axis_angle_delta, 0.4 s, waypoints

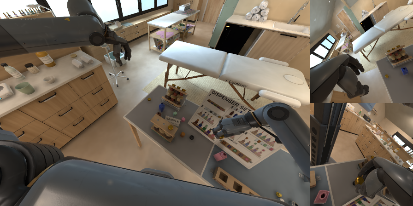R 364 -286 1066, 0 -1 -100, -13 99 -1, 21, tips 17 28 123, 25 66 124, 6 65 124, -14 43 56. L 581 251 1293, 0 0 -100, -97 24 0, 41, tips 17 -18 123, 26 -75 124, 6 -75 124, -13 -40 67. Base. Camera 124 12 1576, 60 10 -79, 17 -99 0

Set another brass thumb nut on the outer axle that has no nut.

right position: 3.1 12.4 1.4; rotation: 0.01 0.01 1.00 26.1; gripper: 0.6; thumb: 0.1 1.1 -0.3; index: -0.1 -0.7 -0.2; middle: 0.0 -0.4 -0.1; ring: 0.0 0.0 0.0
left position: 0.0 0.0 0.0; rotation: -0.95 0.19 -0.25 0.1; gripper: 4.1; thumb: 0.0 0.0 0.0; index: 0.0 0.0 0.0; middle: 0.0 -0.1 -0.1; ring: 0.0 0.0 -0.1
base: 0.0 0.0 0.0
